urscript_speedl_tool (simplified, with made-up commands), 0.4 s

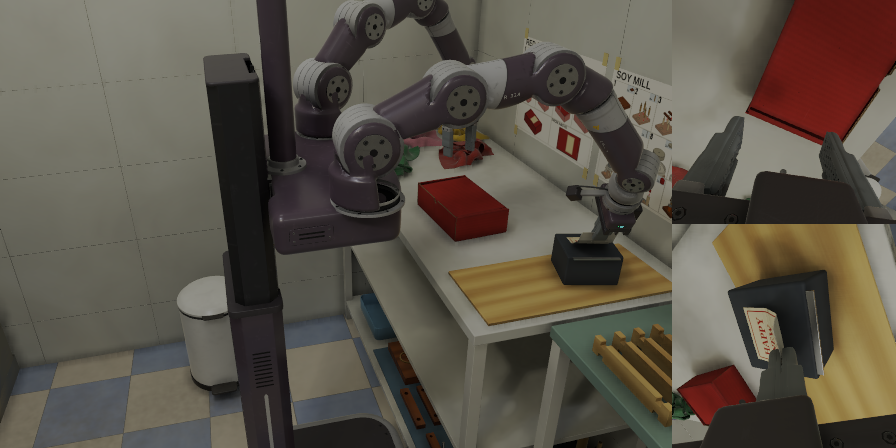R 545 628 1104, 4 86 50, -6 50 -86, 0. L 326 599 1558, 3 100 -6, -85 -1 -53, 72. Base. Camera 768, -2 47 88, 100 3 0

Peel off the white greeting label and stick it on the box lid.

right: speedl(in_tool([0.002, -0.104, -0.062, -0.46, 0.00, 0.01]), a=5)
right: rq_move(255)
left: speedl(in_tool([-0.001, 0.000, 0.000, 0.00, 0.00, 0.00]), a=5)
left: rq_move(61)
set_base([0.000, 0.000, 0.000])
